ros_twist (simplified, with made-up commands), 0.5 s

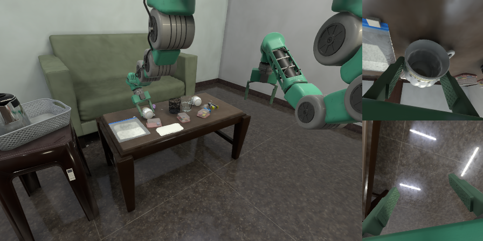R 319 -84 710, 0 0 -100, 0 -100 0, 104. L 345 551 481, -27 -55 -79, 81 -57 12, 70. Base. Camera -590 -24 1041, 82 30 -49, 36 -93 3

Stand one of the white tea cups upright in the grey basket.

right_twist: {linear: {x: 0.000, y: 0.000, z: 0.000}, angular: {x: 0.00, y: 0.00, z: 0.00}}
right_gripper: {position: 0.104}
left_twist: {linear: {x: 0.000, y: 0.000, z: 0.000}, angular: {x: 0.00, y: 0.00, z: 0.00}}
left_gripper: {position: 0.056}
cmd_vel: {linear: {x: 0.000, y: 0.000}, angular: {z: 0.000}}
